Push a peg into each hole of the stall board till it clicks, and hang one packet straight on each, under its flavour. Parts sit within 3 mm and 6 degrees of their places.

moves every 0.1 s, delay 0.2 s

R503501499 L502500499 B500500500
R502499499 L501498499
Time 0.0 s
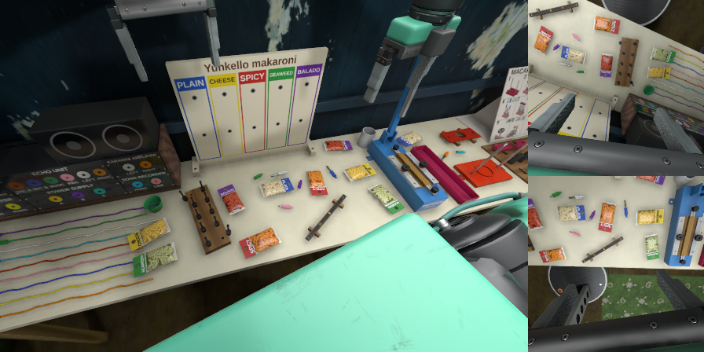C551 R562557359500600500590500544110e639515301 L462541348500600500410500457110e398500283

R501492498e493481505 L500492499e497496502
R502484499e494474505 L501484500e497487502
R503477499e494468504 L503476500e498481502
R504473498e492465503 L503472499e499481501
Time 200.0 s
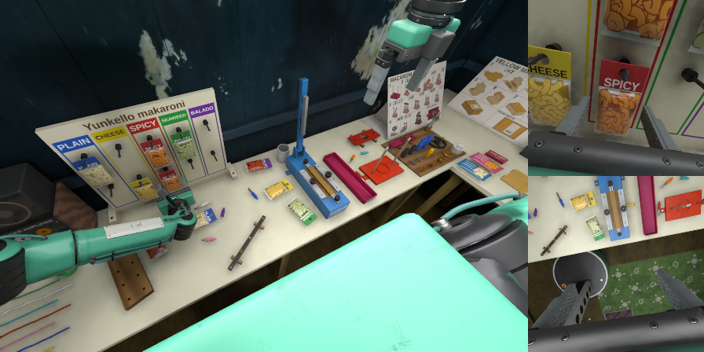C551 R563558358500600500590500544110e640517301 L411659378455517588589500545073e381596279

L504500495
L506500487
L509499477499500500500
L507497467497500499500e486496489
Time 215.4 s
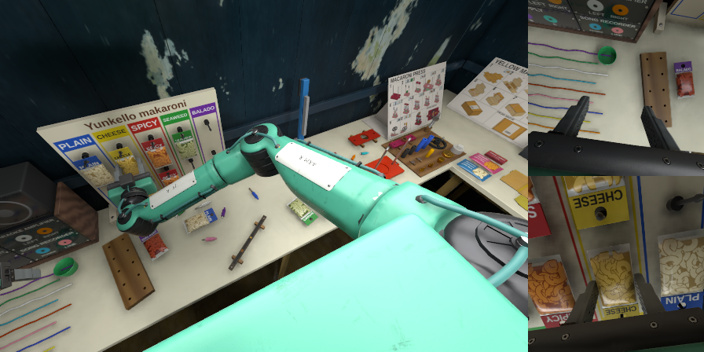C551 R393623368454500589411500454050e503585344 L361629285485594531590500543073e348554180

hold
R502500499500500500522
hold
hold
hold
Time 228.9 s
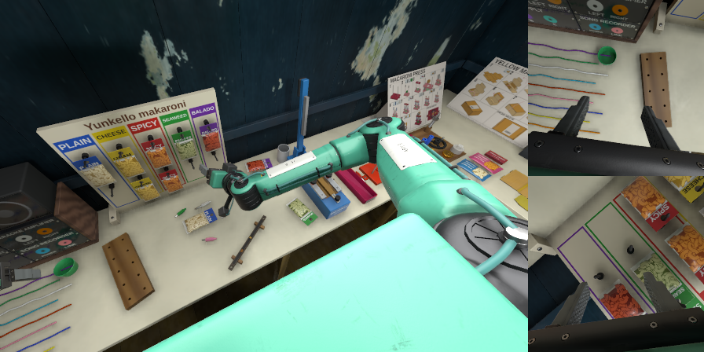C551 R454637376441538571424446465075e576589356 L361629285485594531590500543073e348554180

R498512491481501505500
R498513491481502505500
R498513492481502504500e488499503
R498513492481503503500e487496505
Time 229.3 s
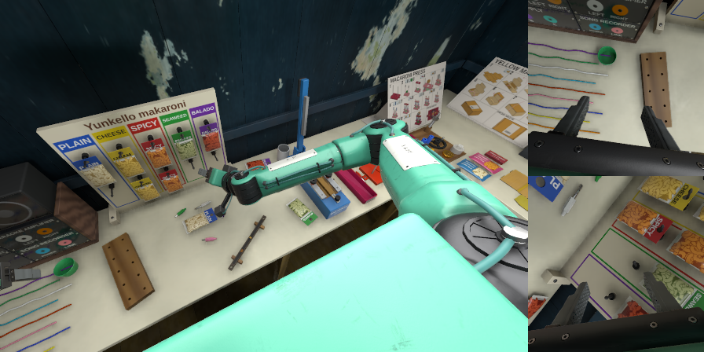C551 R453642372438551559428433483075e578590356 L361629285485594531590500543073e348554180

R498512492481503503500
R497512491480503503500
R497512492480504502500
R497513492481505501500
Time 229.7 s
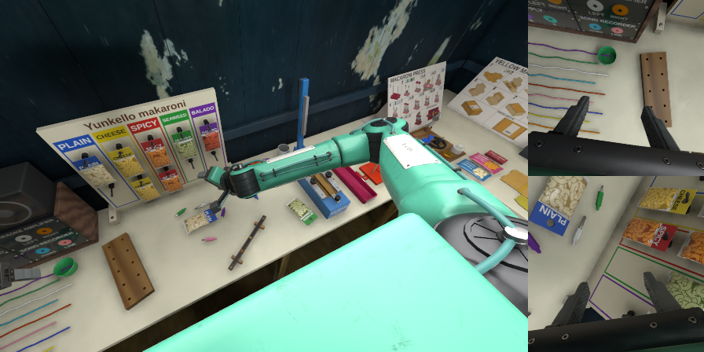C551 R451646369437562548431428502075e578589356 L361629285485594531590500543073e348554180

R498513491481505501500
R498513492481505500500
R497513492481505499500
R497513491481505499500
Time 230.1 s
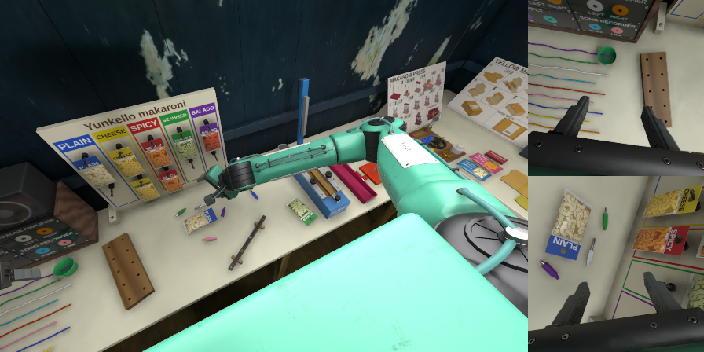C551 R450651366438572533434430528075e576588357 L361629285485594531590500543073e348554180

R497514490481506499500
R497514491481507498500
R497514491482506497500
R497514490482506496500
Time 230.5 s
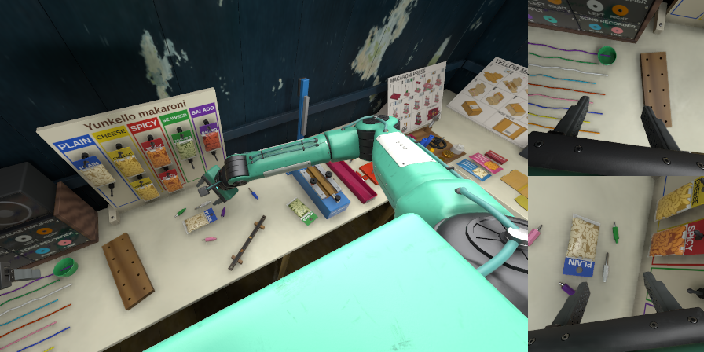C551 R447657362442580514437444554075e573588357 L361629285485594531590500543073e348554180

R497515490482507495500
R496515489482507495500
R497515489483507494500
R497516489483507494500e471509498
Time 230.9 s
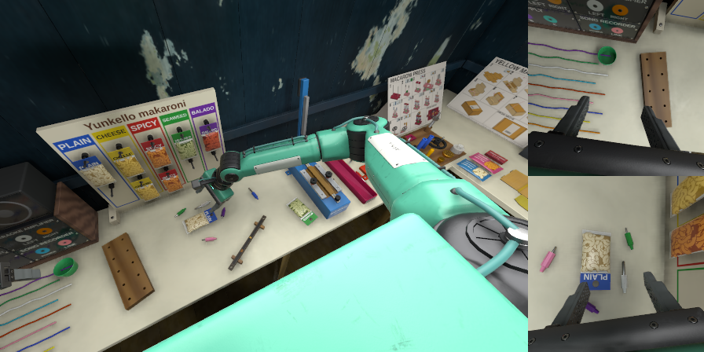C551 R445663359447585497440465572075e567589358 L361629285485594531590500543073e348554180

R497515490484507494500
R497513490486506494500
R498510492489505495500
R499507494493504496500
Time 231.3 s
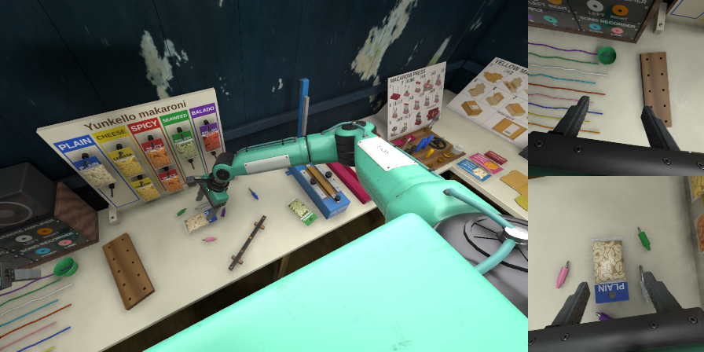C551 R443670354454587481446489583075e561592357 L361629285485594531590500543073e348554180

R501505497496502498500
hold
hold
hold
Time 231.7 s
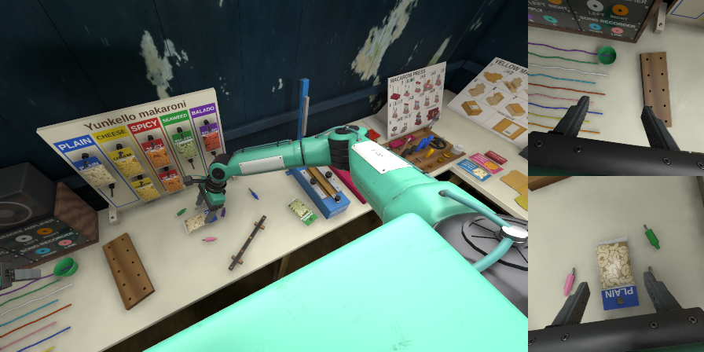C551 R443673353457587475449500586075e557595356 L361629285485594531590500543073e348554180

R500503499500500500497
R498506497500500500496
R496510495
R495513494500500500497
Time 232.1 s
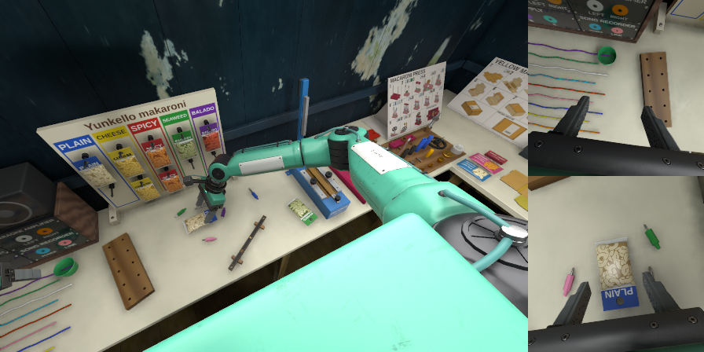C551 R442673352457587475449500586071e557595356 L361629285485594531590500543073e348554180

R494515494
R494514495501500500497
R495513496
R496511496500500500497
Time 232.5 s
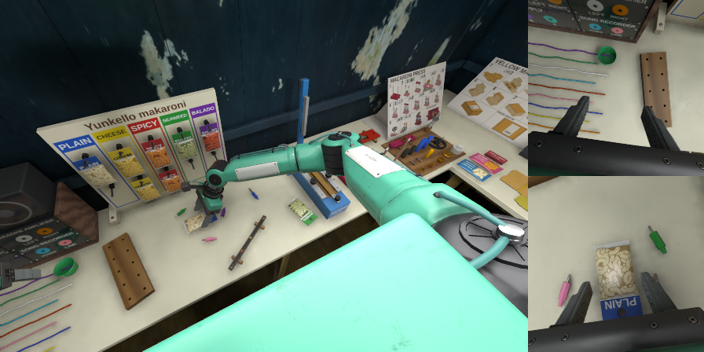C551 R439679350457587474449500586065e553598355 L361629285485594531590500543073e348554180

R498509496
R499505498
hold
hold
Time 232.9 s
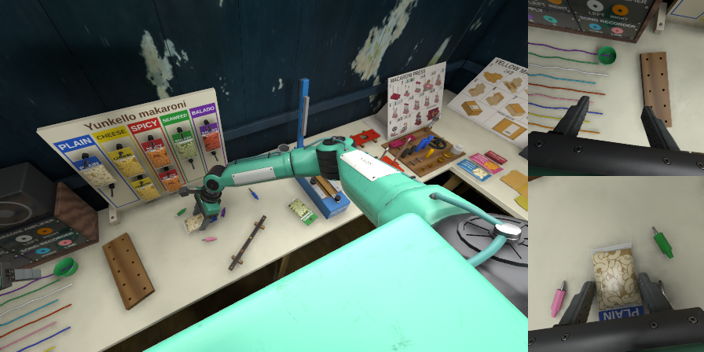C551 R437683349457587474449500586062e550601353 L361629285485594531590500543073e348554180

R501500499501500500497
R501501499501500500496
hold
R502500499500500501497
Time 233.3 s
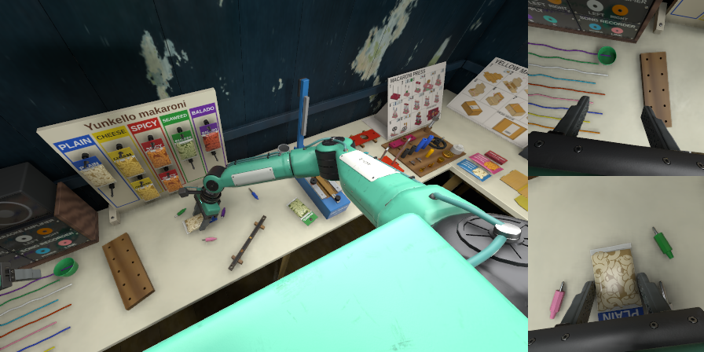C551 R437683349457587475449500586058e550601353 L361629285485594531590500543073e348554180

hold
hold
R501500500500500500497
hold
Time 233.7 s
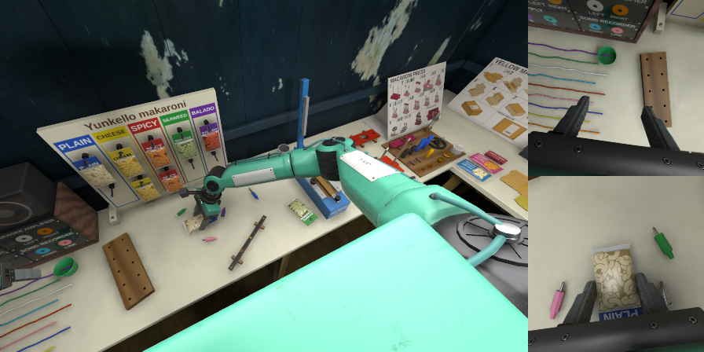C551 R437683349457587475449500586055e550602353 L361629285485594531590500543073e348554180

hold
R502501499500500500497
hold
hold
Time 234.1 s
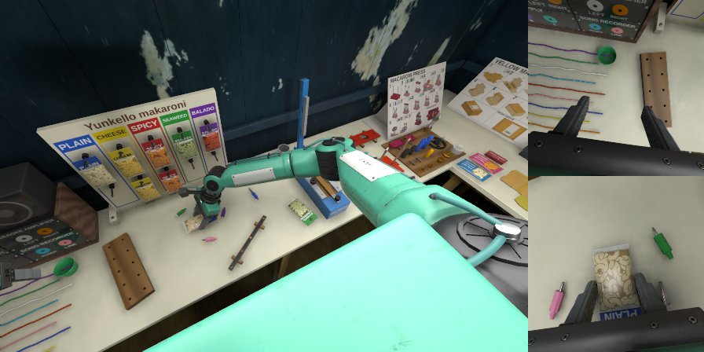C551 R437683349457587475449500586053e550602353 L361629285485594531590500543073e348554180

R503497500
R504493501e490496502
R505486502
R507482503501499500500
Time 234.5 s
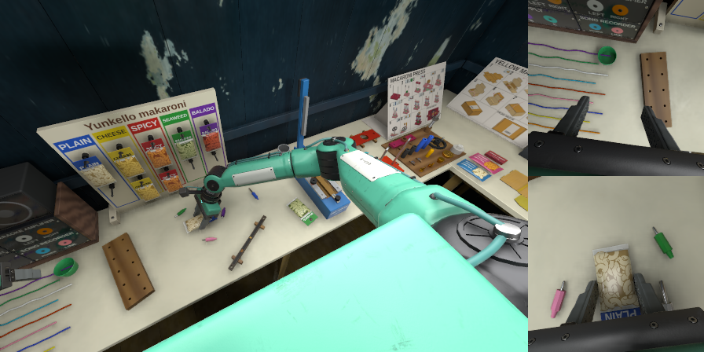C551 R437683349457587475449500586050e550601353 L361629285485594531590500543073e348554180

R508479505503497501500
R508479506505494502500
R509483506507490503500
R507487506509487504500
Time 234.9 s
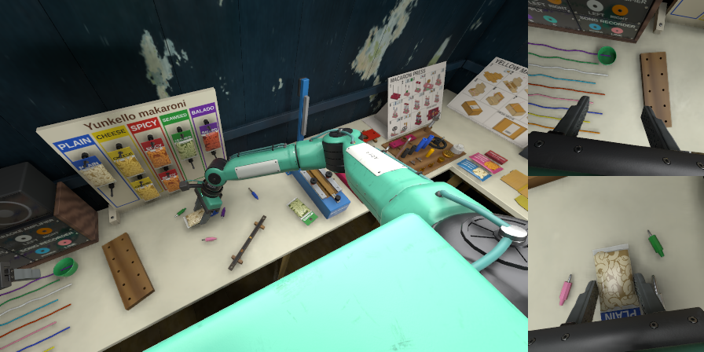C551 R440674351457587476447497585050e554597355 L361629285485594531590500543073e348554180

R506489507511486505500
R506490506512486505500
R506491505512486504500
R505492505512486504500e492492503
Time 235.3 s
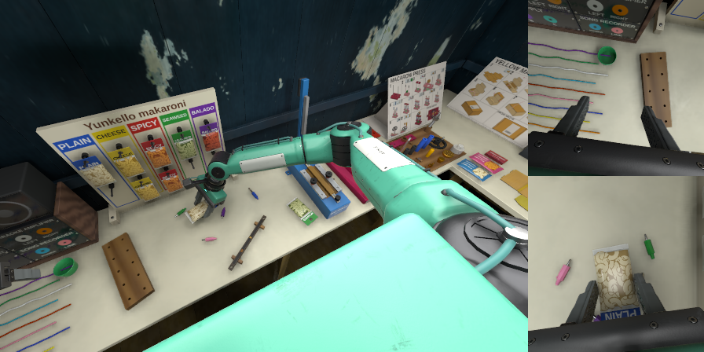C551 R442668354456587480433482572050e558593357 L361629285485594531590500543073e348554180

R503492504512486503500
R502493503513486503500
R502493502513486503500
R501493502513486503500
